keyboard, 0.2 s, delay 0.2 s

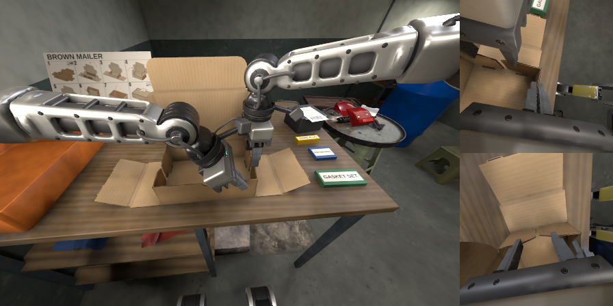R 62 291 320, 0 100 1, 10 1 -99, 57. L 31 310 233, 54 84 5, 10 0 -100, 3. Base. Head -5 42. Camera 376, 0 67 74, 100 0 0

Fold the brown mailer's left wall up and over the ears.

L> z28
